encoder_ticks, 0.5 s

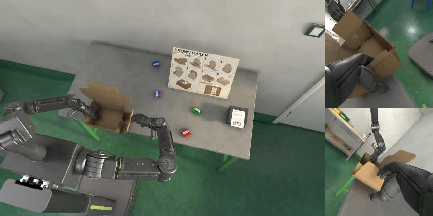R joints 21 67 -49 94 139 -52 -99, 406 -243 898, 7 44 -90, 15 88 44, 49, tips 13 8 104, 18 70 105, 4 70 105, -11 71 102, -23 72 92. L joints 47 39 -82 94 75 -50 -42, 412 94 798, -1 14 -99, -1 99 14, 48, tips 13 -9 104, 17 -71 104, 4 -68 105, -10 -66 102, -23 -67 91. Torso joints 802. Base. Camera -38 -548 2237, 39 12 -91, 24 -97 -3
2288,2815,1485,3120,3624,1461,918,49,13,8,104,18,70,105,4,70,105,-11,71,102,-23,72,92,2578,2496,1115,3113,2903,1483,1571,48,13,-9,104,17,-71,104,4,-68,105,-10,-66,102,-23,-67,91,802,0,0,2048

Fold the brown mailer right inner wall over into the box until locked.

2306,2685,1450,3102,3556,1506,943,49,13,8,104,18,71,105,4,70,105,-11,71,102,-23,72,92,2577,2488,1108,3100,2889,1480,1578,48,13,-10,104,17,-72,105,4,-69,105,-10,-65,102,-23,-68,92,801,0,0,2048
